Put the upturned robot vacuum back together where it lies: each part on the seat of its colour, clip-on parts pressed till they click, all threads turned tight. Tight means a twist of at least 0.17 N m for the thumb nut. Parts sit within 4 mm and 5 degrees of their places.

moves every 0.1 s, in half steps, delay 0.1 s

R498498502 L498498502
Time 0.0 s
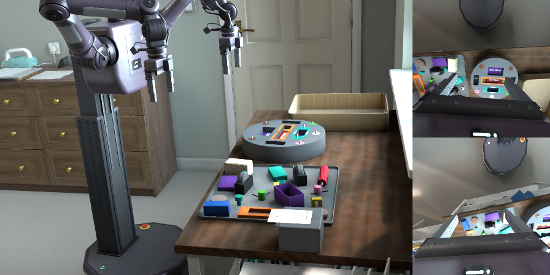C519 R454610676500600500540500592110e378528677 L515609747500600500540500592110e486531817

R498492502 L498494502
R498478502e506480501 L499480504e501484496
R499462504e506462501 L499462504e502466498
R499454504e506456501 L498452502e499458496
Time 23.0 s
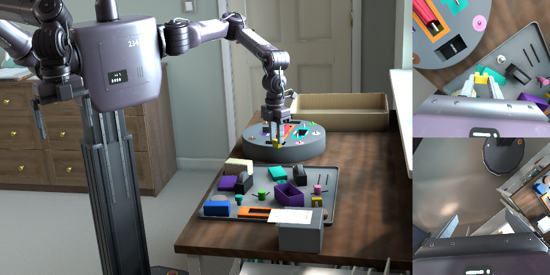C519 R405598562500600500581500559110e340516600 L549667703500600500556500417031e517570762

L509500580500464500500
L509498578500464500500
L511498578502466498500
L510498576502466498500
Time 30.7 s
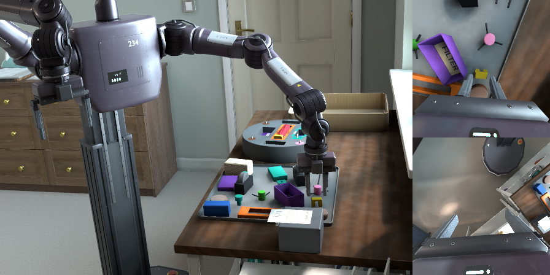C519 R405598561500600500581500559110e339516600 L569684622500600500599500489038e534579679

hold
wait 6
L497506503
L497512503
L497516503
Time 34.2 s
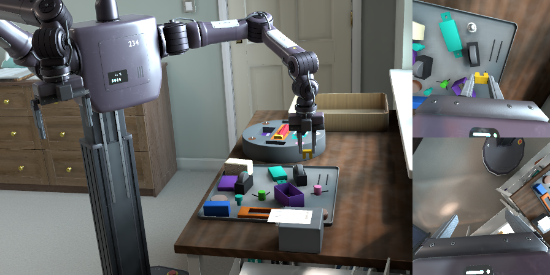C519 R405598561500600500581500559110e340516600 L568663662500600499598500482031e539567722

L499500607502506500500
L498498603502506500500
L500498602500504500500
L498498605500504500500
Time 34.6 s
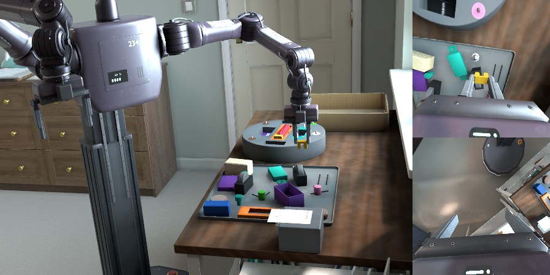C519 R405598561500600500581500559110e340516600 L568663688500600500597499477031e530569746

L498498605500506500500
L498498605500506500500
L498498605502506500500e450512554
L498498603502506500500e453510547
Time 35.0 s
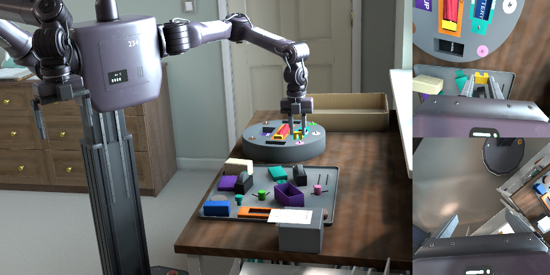C519 R405598562500600500581500559110e340516599 L568663712500600500596500472031e518571761

L498500603500506500500e457488540
L498500605500506500500e463474535
Re502504500 L498498605500504500500e465468528
L498496603500504500500
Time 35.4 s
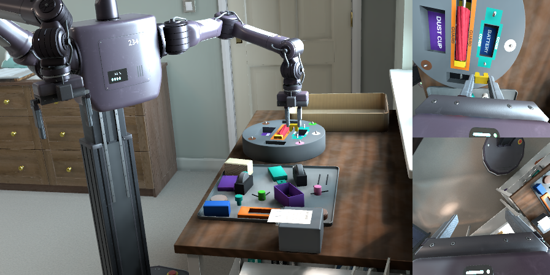C519 R405598562500600500581500559110e340515599 L568664732500600500595500469031e511569767

L500496602502506498500
L498498603502506500500
L497500601500506500500
L498500595
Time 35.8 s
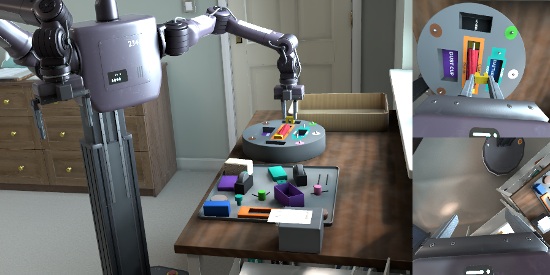C519 R405598562500600500581500559110e340516599 L568664758500600500593500464031e502563773

L499502582500504500500
L498508556e497504503
L497516533502502500500
L497520515
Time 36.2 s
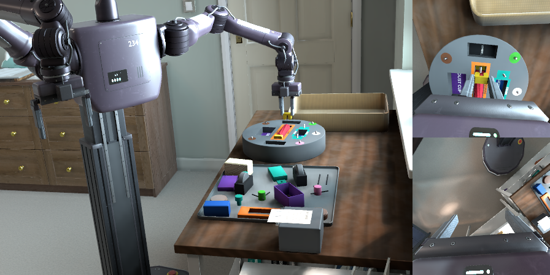C519 R405598562500600500581500559110e340516599 L568665771500600500593500462031e501563773

L499522504
L498516500
L498506498
hold
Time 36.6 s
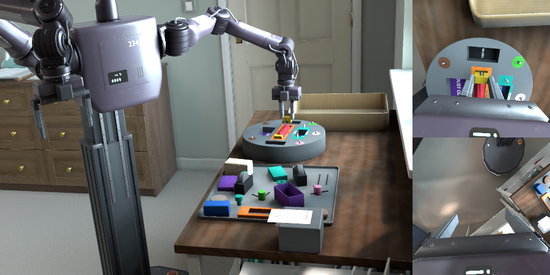C519 R405598561500600500581500559110e340516599 L568670772500600500592500462031e503564772

L496498501
hold
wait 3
L498498498
hold
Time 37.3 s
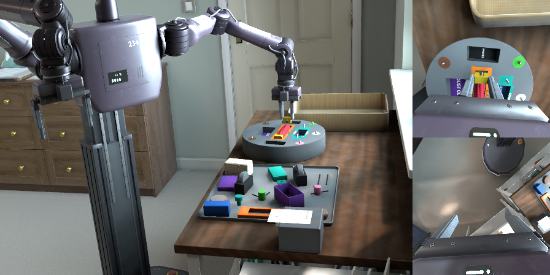C519 R405598561500600500581500559110e340516599 L568670772500600500592500462031e503564773

L498498498
hold
hold
L498504500
L498510500
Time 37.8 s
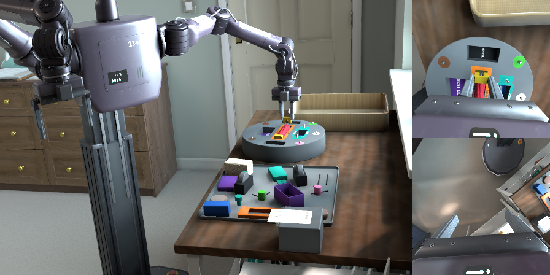C519 R405598561500600500581500559110e340516599 L568670772500600500592500462031e503564772

L498512500
L498512500
L498512500
L498512500
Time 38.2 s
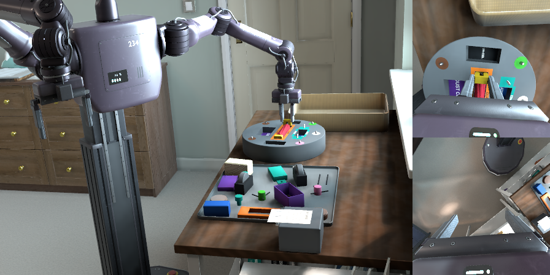C519 R405598561500600500581500559110e340516599 L568673772500600500592500462031e504565772

L498512500
L498512500
L496510501
L498506500
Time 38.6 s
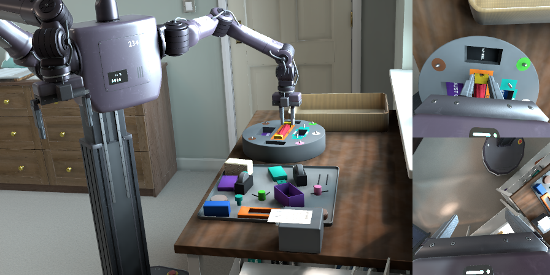C519 R405598561500600500581500559110e340516599 L568676772500600500592500462031e505566771

L498502500
hold
hold
L496500501498500500510
hold
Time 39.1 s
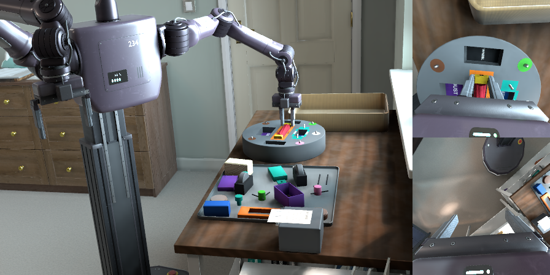C519 R405598561500600500581500559110e340516599 L568677772500600500592500462031e505566771

hold
hold
hold
hold
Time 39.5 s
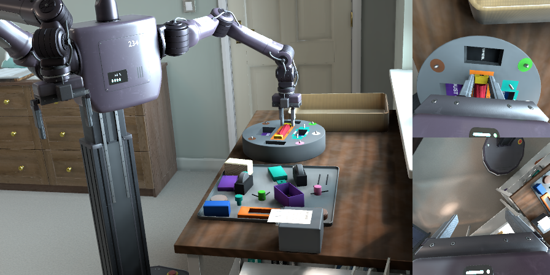C519 R405598561500600500581500559110e340516599 L568677772500600500592500462041e505566771

L498492498
L498482498
L497468495500502498500
L494456483500506498500
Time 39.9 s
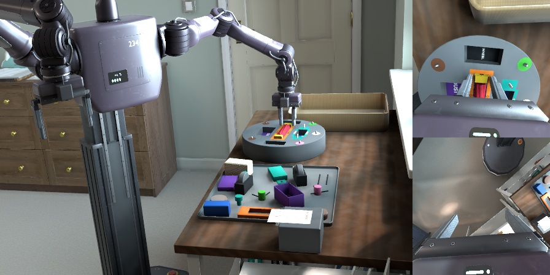C519 R405598561500600500581500559110e340516599 L568675772500600500592500462041e505566771

L488458464500510500528e482494510
L481476441500516500500
L478492419500520500500
L476498407500524500500
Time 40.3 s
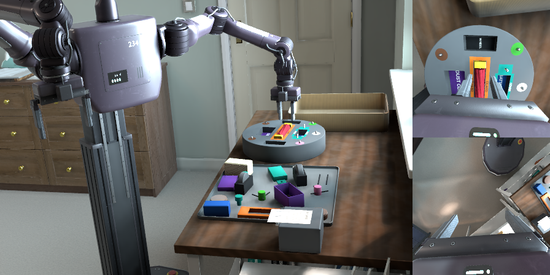C519 R405598562500600500581500559110e340516599 L566668763501600499589499454048e501564774

L474498399500526500500
L472498400500526500500
L474498399500528500500e527510484
L472498400500526500500e531512481
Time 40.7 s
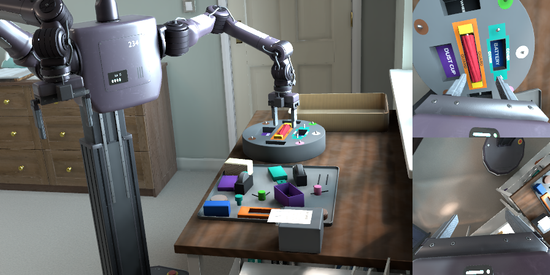C519 R405598561500600500581500559110e340516599 L561668741500600500579500438069e503563772

L474498399498526500500e536512476
L474498399498528500500
L474498397500526500500
L472500400500526500500
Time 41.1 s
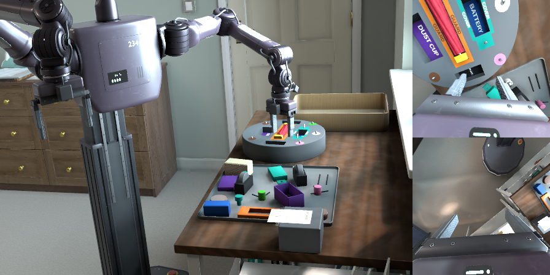C519 R405598561500600500581500559110e340516599 L556668719500600500564500423069e510566767

L472498400500526500500
L472498400500526500500
L474498399500528500500
L474498399500526500500
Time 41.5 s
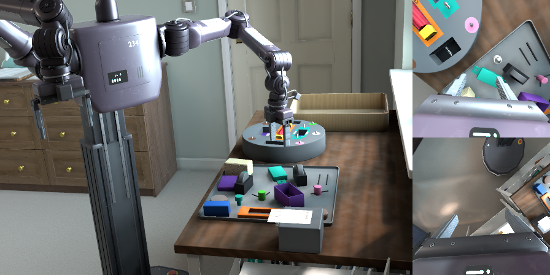C519 R405598561500600500581500559110e340516599 L550668696500600500547500412069e522568757

L472498400498526500500
L473498402498526500500
L474498401500526500500e542508411
L474498399500526500500e537506404
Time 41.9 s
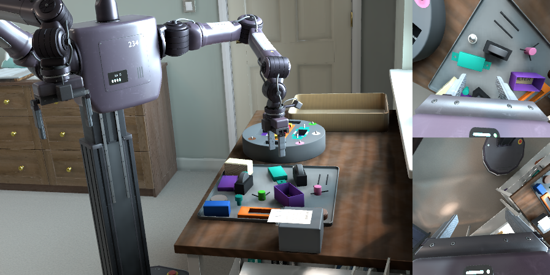C519 R405598561500600500581500559110e340516600 L545668673500600500528500404069e533571741

L474498397500528500500e529508399
L472498400500528500500e521510399
L474498401498526500500e513506401
L474498401498526500500e506502396
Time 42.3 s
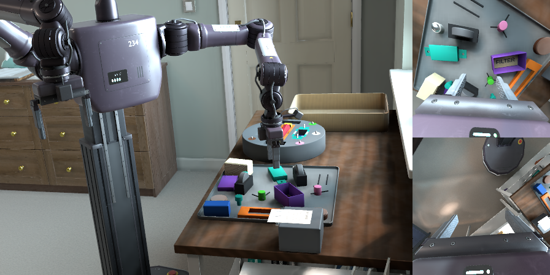C519 R405598561500600500581500559110e340516599 L539668650500600500507500400069e540573719

L474506401500526498500e498508396
L474518401500526498500e489512392
L476536407500524500500e480520398
L478554419498522500500
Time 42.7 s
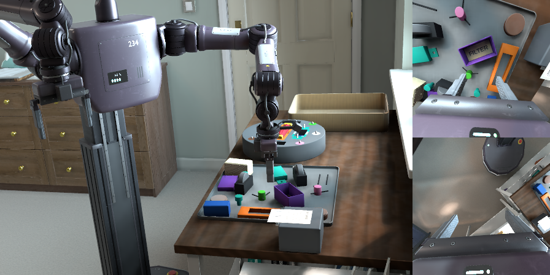C519 R405598561500600500581500559110e340516600 L534670627500600500486500401069e539574696

L483564440498518500500
L490560463500510498500
L494546483500504498500
L497528497498502500500
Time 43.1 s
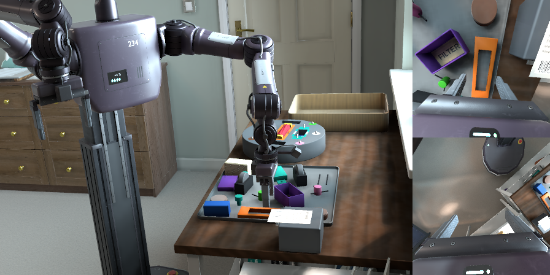C519 R405598561500600500581500559110e339516600 L531683613500600501474501404069e534581679

L500510502
L501502504
hold
hold
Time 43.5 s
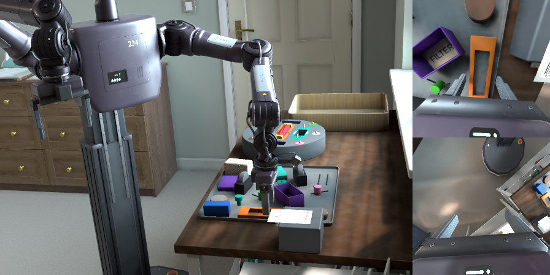C519 R404598561500600500581500559110e339516600 L530687612500600500473500404069e533583678

hold
hold
L501498504
hold
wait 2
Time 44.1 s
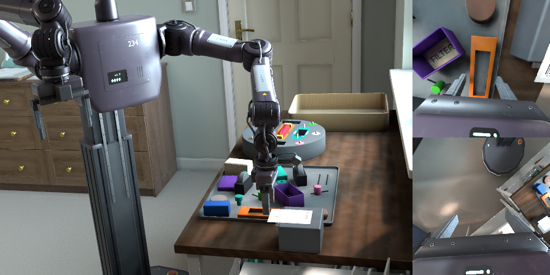C519 R405598561500600500581500559110e339516600 L531687612500600500473500404069e533583678

L501508504
L501518504
L499518504
L498512502
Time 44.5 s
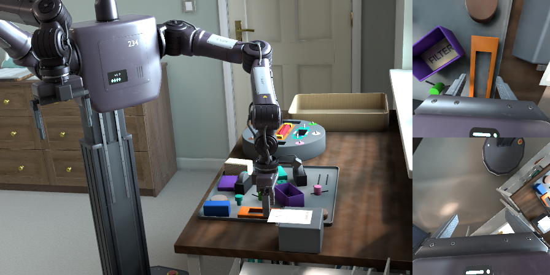C519 R404598561500600500581500559110e339516600 L531690612500600500473500404069e533584678

hold
hold
L500498502500500500460
L500498502500500500460
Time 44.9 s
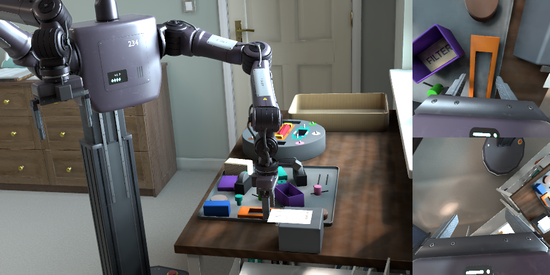C519 R404598561500600500581500559110e339516600 L531691613500600500473500404069e532585678

L498498502500500500460
L498498502500500500460
L500498502500500500490
L500498502500500500490
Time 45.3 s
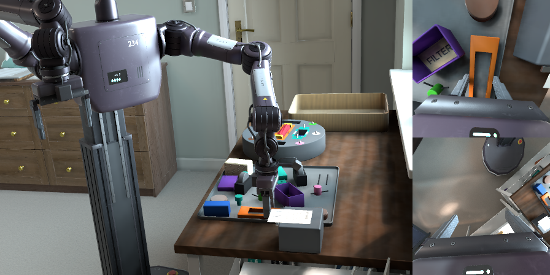C519 R405598561500600500581500559110e339516600 L531691613500600500473500404055e532585678

L498498502500500500490
L498490500
L498478502
L501454504
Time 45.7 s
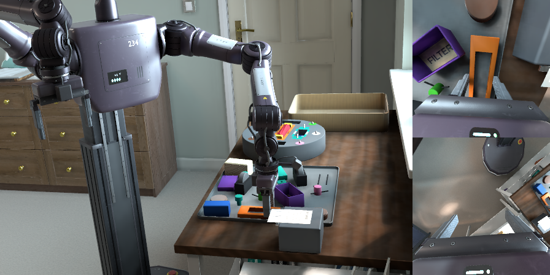C519 R405598561500600500581500559110e339516600 L531689612500600500473500404055e532585677

L502430510500498500500
L506414525500492500500
L508414545500488500500
L513432571500482500500e524466573
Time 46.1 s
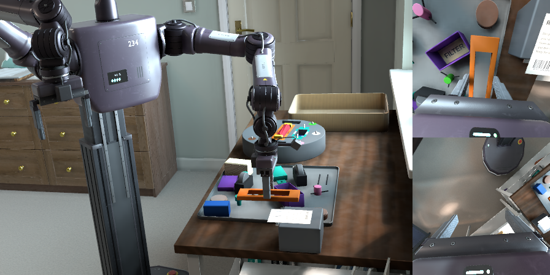C519 R404598561500600500581500559110e339516600 L532674616500600500477500403055e536578683

L519452590500474500500e521472588
L522476600500470502500
L522492604502470502500
L522500602502472500500
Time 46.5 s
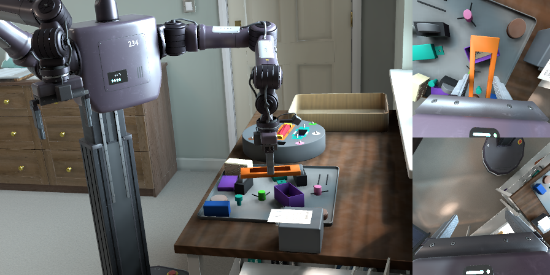C519 R405598561500600500581500559110e339516600 L537665639500600500499500400055e541573709

L520500602500472500500
L520500604500470500500
L520498604500470500500
L520498602500470500500
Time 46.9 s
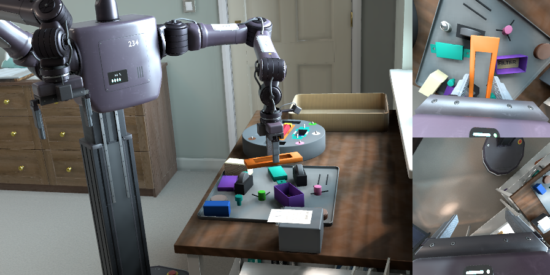C519 R405598561500600500581500559110e340516599 L541665659500600500519500402055e538572726

L522498602500470500500
L522500602500470500500
L520500602502470500500
L520498602502470500500
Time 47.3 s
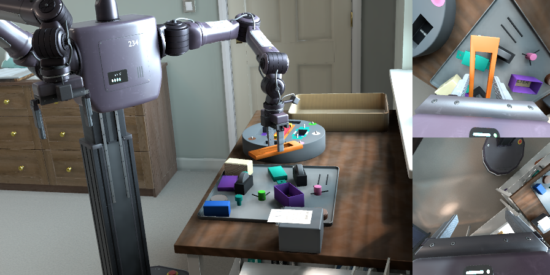C519 R405598561500600500581500559110e340516599 L546665685500600500544500410055e527569751

L520498602500470500500
L520498602500470500500e446492561
L520498602500472500500e446498555
L522498602500472500500
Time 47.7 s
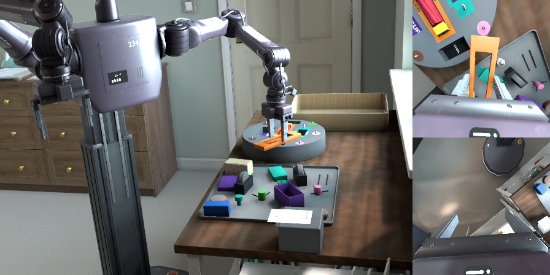C519 R405598561500600500581500559110e340516599 L550665705500600500562500421055e517567762

L522498602500470500500
L520500602502470500500
L520498602502470500500
L520498602500470500500e464494522
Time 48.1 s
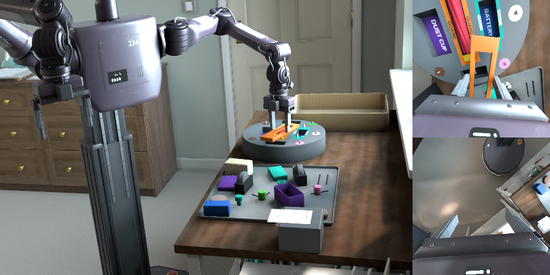C519 R405598561500600500581500559110e340516599 L555665728500600500578500437055e506565771

L520498600500470498500e465500520
L518500590502474498500
L515502579502478500500
L510504555500484500500
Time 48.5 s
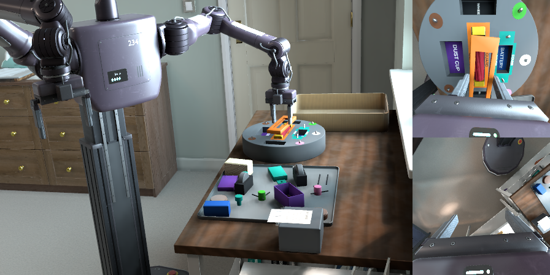C519 R405598562500600500581500559110e340515599 L560665749500600500590500455055e499564775

L505508532500490500500
L501510516
L499510504
L498506500
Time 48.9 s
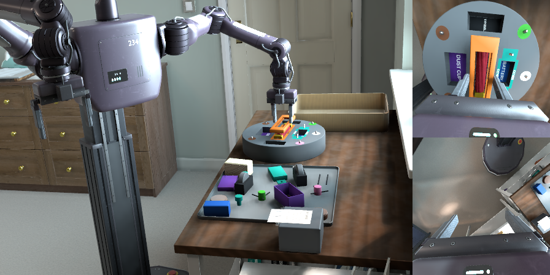C519 R405598561500600500581500559110e340515599 L561668755500600500592500461055e499564775

L498502500
hold
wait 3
L496498499
L495498497
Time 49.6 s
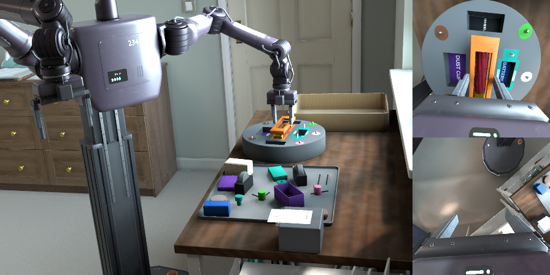C519 R405598561500600500581500559110e340515599 L561669755500600500592500461055e499564774

hold
hold
hold
L498504502500498500500
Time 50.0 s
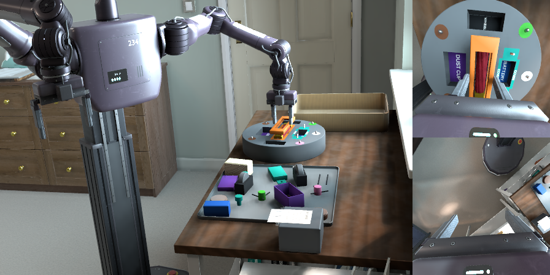C519 R405598561500600500581500559110e340515599 L561669755500600500592500461055e499564774

L498508502
L498510500
L498512500
L498514500
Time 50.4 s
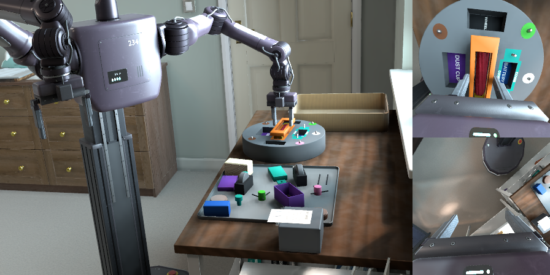C519 R405598561500600500581500559110e340515599 L561671755500600500593500462055e500564774

L496516501
L496518501e505512497
L498518500
L498526500
